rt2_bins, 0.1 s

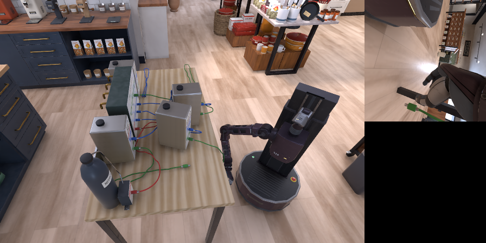R 347 -246 281, 78 -10 -62, 12 99 -1, 15, tips 13 20 105, 13 59 105, 6 37 62, -8 34 56, -18 33 50. Base. Camera 1184 -33 1830, -55 -44 -71, -63 78 0

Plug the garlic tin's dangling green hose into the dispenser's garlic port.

0 138 125 127 127 127 128 207 128 128 128 128 128 128 128 128 128 128 128 128 128 128 128 128 128 128
